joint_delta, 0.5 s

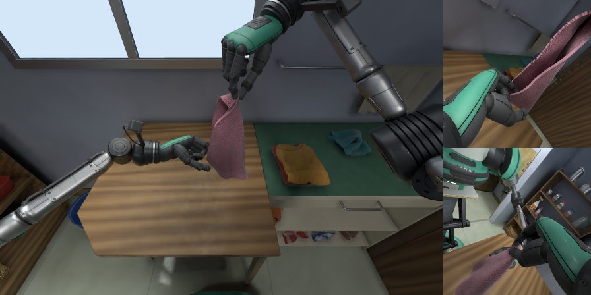R joints 79 20 -42 73 116 -108 -60, 440 -33 1202, -15 21 -97, -56 79 26, 0, tips 18 40 123, 17 54 124, 7 45 63, -10 43 56, -22 42 51. L joints 28 48 -39 106 111 -42 14, 431 32 1004, -37 -85 -38, -92 40 0, 18, tips 15 -24 124, 15 -70 125, 6 -44 74, -10 -40 66, -22 -39 60. Torso joints 316. Base. Head 0 41. Camera 109 0 1375, 71 0 -70, 0 -100 0

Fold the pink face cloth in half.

Rt501532483i506471484m500500500r500500500l500500500 L508490499485500493497491t500494500i500505500m499500500r500500500l500500500 B500500500
